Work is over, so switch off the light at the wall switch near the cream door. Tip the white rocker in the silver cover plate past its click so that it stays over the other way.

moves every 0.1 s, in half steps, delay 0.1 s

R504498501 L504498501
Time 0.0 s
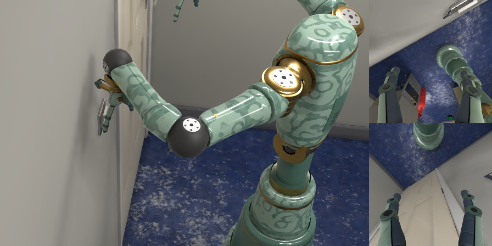C544 R520736607500600500441500419083t500451596i500549597e579703629 L480760521500600500559500581083t500550596i500451597e522725474

Lt500495502i500503501
Lt500475507i500513505
Lt500453505i500528507
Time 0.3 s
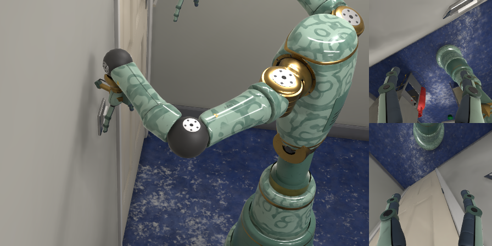C544 R520736607500600500441500419083t500451596i500549597e579703629 L480760521500600500559500581083t500549597i500451597e521725474

Lt500438493i500536505
Lt500446484i500534502
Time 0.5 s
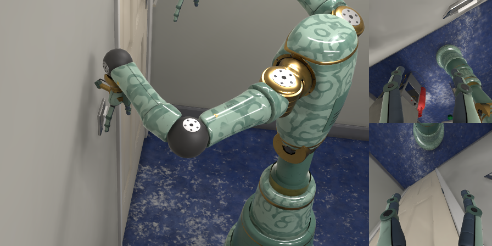C544 R520736607500600500441500419083t500451596i500549597e579703629 L480760521500600500559500581058t500529603i500460601e521725474

hold
Li500507500
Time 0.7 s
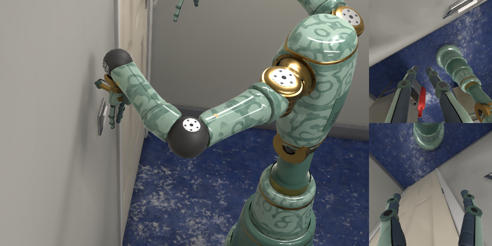C544 R520736607500600500441500419083t500451596i500549597e579703629 L480760521500600500559500581000t500489597i500482604e521725474

Lt500493495i500507499
Lt500497498i500520492
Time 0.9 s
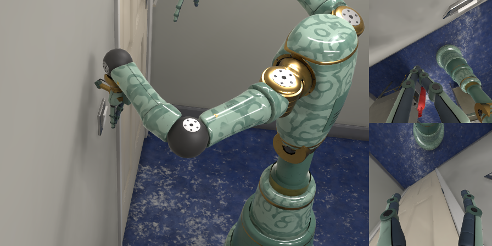C544 R520736607500600500441500419083t500451596i500549597e579703629 L480760521500600500559500581000t500485594i500479604e521725474

Lt500507501i500517482
Lt500514502i500514471
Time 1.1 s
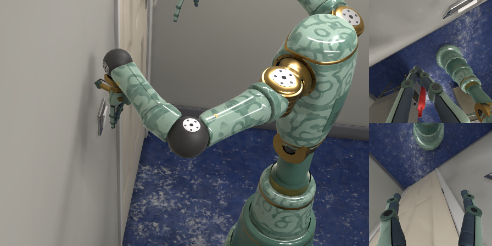C544 R520736607500600500441500419083t500451596i500549597e579703629 L480760521500600500559500581000t500485595i500480604e521725474

Lt500512500i500509473
Li500508479
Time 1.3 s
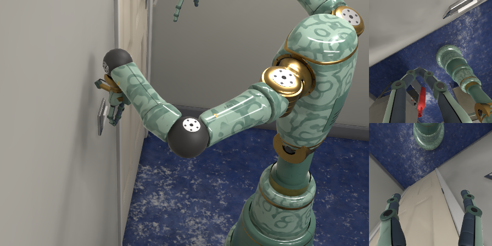C544 R520736607500600500441500419083t500451596i500549597e579703629 L480760521500600500559500581000t500491595i500484596e521725474

Lt500504499i500499490
hold
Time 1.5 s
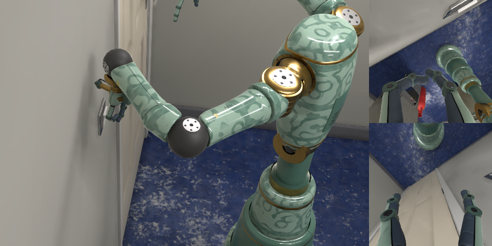C544 R520736607500600500441500419083t500451596i500549597e579703629 L480760521500600500559500581000t500498596i500493577e521725474

Lt500501500
L505502506498502506500i500500498
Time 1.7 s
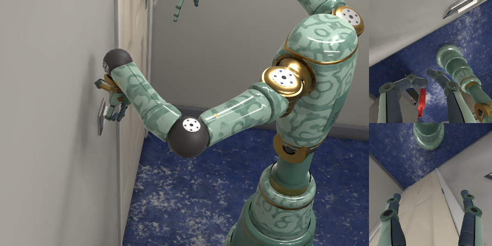C544 R520736607500600500441500419083t500451596i500549597e579703629 L480760521500600500559500581000t500500595i500492573e521725474

L508510516496506515500t500500501i500501498
L511520528495510524500i500501499
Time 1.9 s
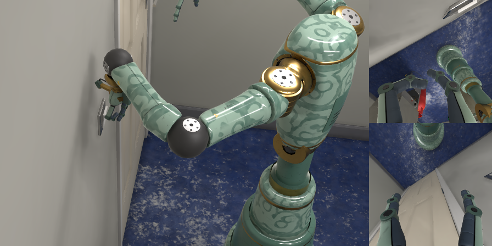C544 R520736607500600500441500419083t500451596i500549597e579703629 L480760522498600499560502580000t500500596i500492573e521725474

L513526537495512531500
L513530540492512534500
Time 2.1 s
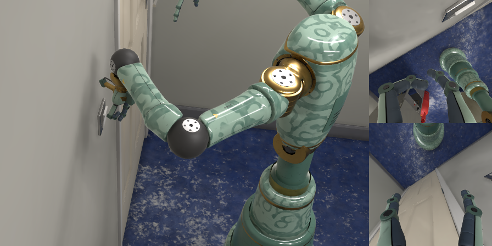C544 R520736607500600500441500419083t500451596i500549597e579703629 L481762525490599498562508578000t500500596i500492572e521726474

L510532540491512536500
L510532540492514534500
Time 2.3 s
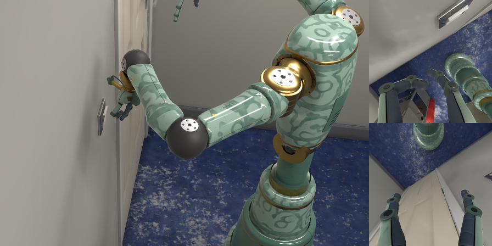C544 R520736607500600500441500419083t500451596i500549597e579703629 L482766529477597496564519575000t500500596i500492572e521727475

L509530539494514535500
L506530539494514535500
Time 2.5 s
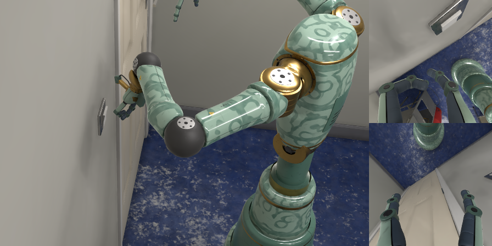C544 R520736607500600500441500419083t500451596i500549597e579703629 L482770534464593494565529570000t500500596i500493572e520728476

L502532541492512534500
L497530540491512536500
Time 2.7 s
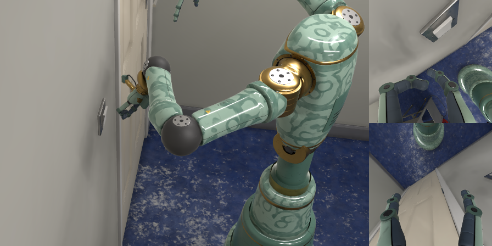C544 R520736607500600500441500419083t500451596i500549597e579703629 L483773538451587495564540566000t500500596i500493572e518729479

L496530539491514536500
L491526536493512532500
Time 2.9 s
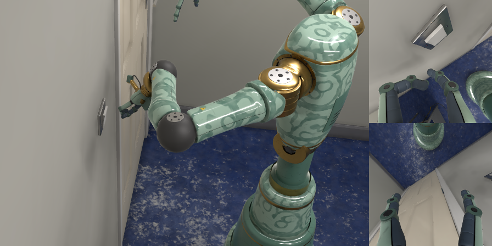C544 R520736607500600500441500419083t500451596i500549597e579703629 L482777542440580494561550562000t500500596i500493572e515731483

L486522529495510531500
L485516521495510524500
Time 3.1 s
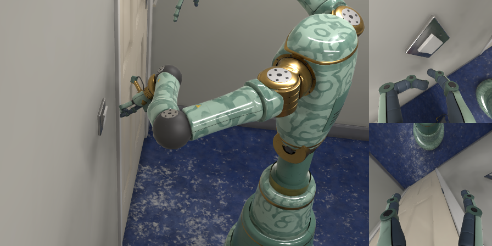C544 R520736607500600500441500419083t500451596i500549597e579703629 L480780547430571495557559557000t500500596i500493572e513733487

L486508512495508516500e492504521
L492502507497504510500
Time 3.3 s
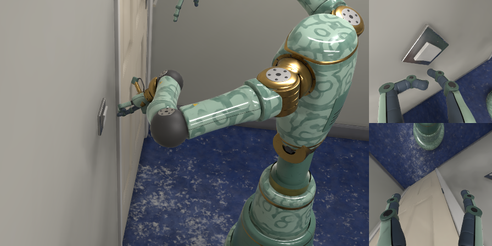C544 R520736607500600500441500419083t500451596i500549597e579703629 L478782549424564497553565554000t500500596i500493572e512735490

hold
hold
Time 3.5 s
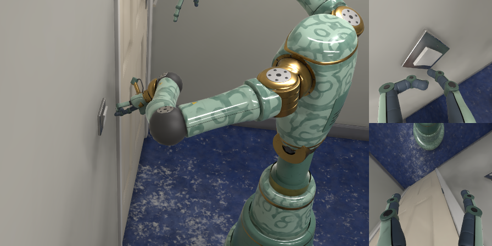C544 R520736607500600500441500419083t500451596i500549597e579703629 L477782550421561498551568552000t500500596i500493572e511735491

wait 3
L504496501
hold
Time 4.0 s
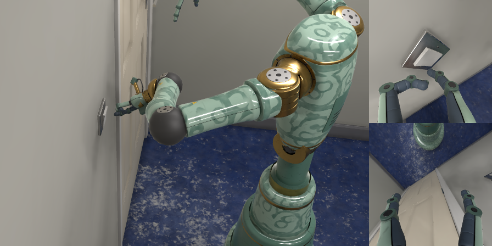C544 R520736607500600500441500419083t500451596i500549597e579703629 L477782550421561498551568552000t500500596i500493572e511735491

hold
hold
L500498500
